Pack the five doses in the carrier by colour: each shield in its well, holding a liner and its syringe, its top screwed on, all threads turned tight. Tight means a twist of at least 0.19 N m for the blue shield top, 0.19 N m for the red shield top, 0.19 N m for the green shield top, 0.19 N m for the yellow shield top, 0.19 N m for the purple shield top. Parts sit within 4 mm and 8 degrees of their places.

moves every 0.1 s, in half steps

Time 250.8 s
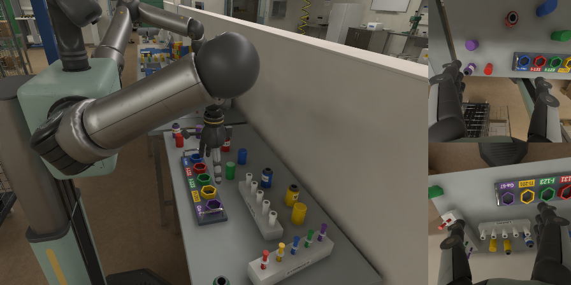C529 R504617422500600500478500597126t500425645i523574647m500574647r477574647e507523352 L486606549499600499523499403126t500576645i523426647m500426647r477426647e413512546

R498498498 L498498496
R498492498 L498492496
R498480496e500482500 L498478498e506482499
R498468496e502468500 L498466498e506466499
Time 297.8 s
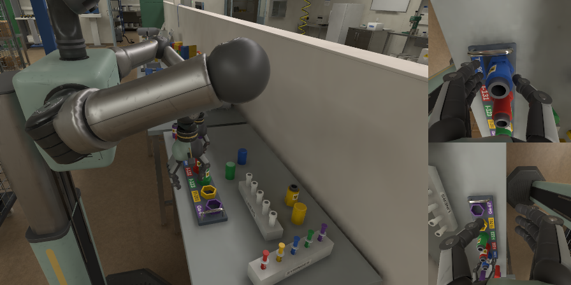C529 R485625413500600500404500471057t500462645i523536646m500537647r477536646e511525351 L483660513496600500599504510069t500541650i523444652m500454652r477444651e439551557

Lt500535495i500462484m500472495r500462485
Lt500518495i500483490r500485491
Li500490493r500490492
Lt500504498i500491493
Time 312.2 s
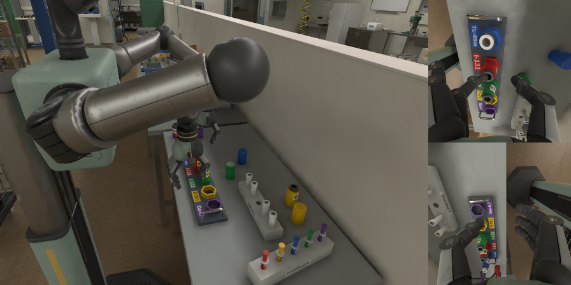C529 R485625413500600500404500471057t500462645i523536646m500537647r477536646e511525351 L496641500497600495597504525042t500530645i523403634m500471646r477401633e448540550

L566494422502500502500r500496496
L566494422i500498498
L568494422r500496496
L568494422502502500500i500499499
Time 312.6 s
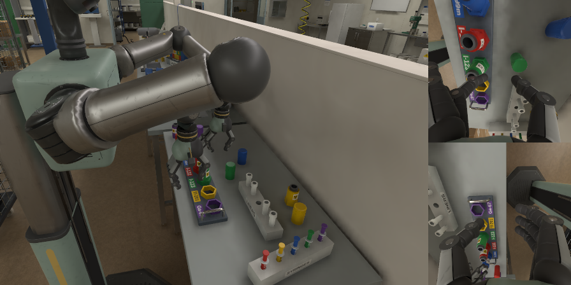C529 R485625413500600500404500471057t500462645i523536646m500537647r477536646e511524351 L511641483496600496597505525042t500531645i523398630m500471646r477402633e466539535

L566496422
L568496422e561498411
L568494424500500500500
L568492424502500500500r500496496
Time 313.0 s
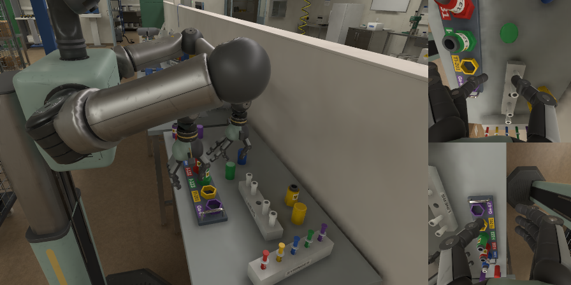C529 R485625413500600500404500471057t500462645i523536646m500537647r477536646e511524351 L526640466495600497597506524042t500531645i523398629m500471646r477402633e480539516

L566494424
L562498429502500500500
L553512439
L540528454r500496496
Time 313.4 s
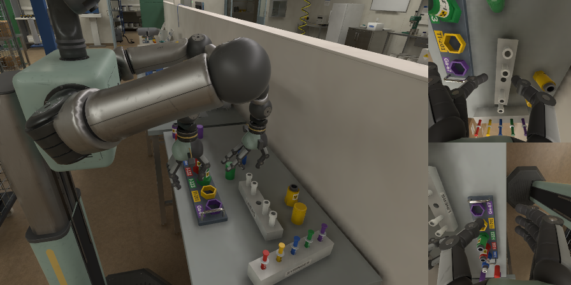C529 R485625413500600500404500471057t500462645i523536646m500537647r477536646e511524351 L539641451494600499597506524042t500531645i523398629m500471646r477402633e488542495

L522540474
L509540489
L500528500
L498514502r500496496
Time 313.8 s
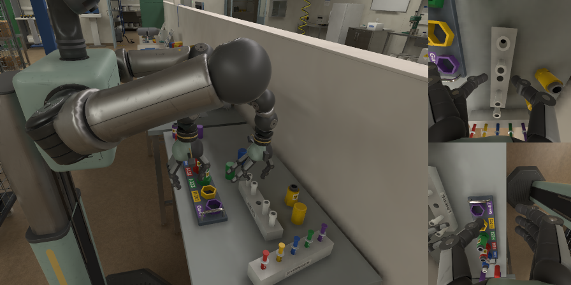C529 R485625413500600500404500471057t500462645i523536646m500537647r477536646e511524351 L543649447494600499597506525042t500531645i523398629m500471646r477402634e490548488

hold
hold
hold
Lr500496497
L496498502
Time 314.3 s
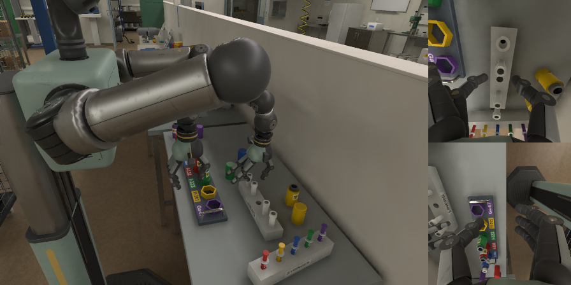C529 R485625413500600500404500471057t500462645i523536646m500537647r477536646e511524351 L543649447494600499597506524042t500531645i523398629m500471646r477403634e490548489

L496498504
L496498504r500496496
hold
Lr500496497
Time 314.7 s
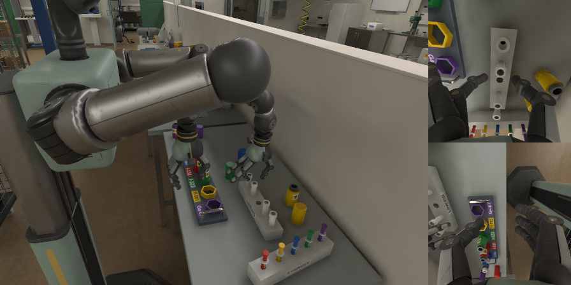C529 R485625413500600500404500471057t500462645i523536646m500537647r477536646e511524351 L543649448494600498597506524042t500531645i523398629m500471646r477400632e490548489

Lr500497498
L496500502t500499500m500501500r500497497
L496508502m500502500r500499499
L498516502t500496500i500502502m500507499r500501500
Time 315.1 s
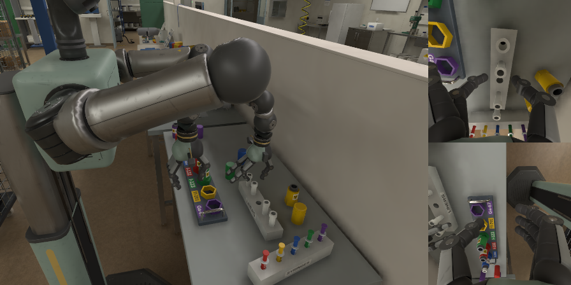C529 R485625413500600500404500471057t500462645i523536646m500537647r477536646e511524351 L543650448494600498597506525041t500530645i523398629m500472646r477399631e490549489

L498524500t500498500i500499500m500502500r500498498
L496528500
L496522502t500496499i500501500m500505499r500497497
L498512502t500499500i500500499m500501500r500497497
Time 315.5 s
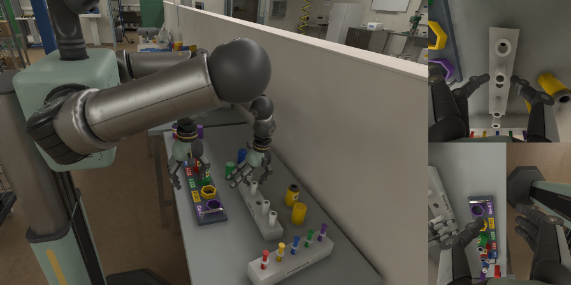C529 R485625413500600500404500471057t500462645i523536646m500537647r477536646e511524351 L543656448494600498597506525035t500528645i523399630m500475646r477401632e490552488

hold
Lt500496499i500498498m500505499r500497497
Lt500500501i500496496m500500501r500496496
Lt500499500m500501500
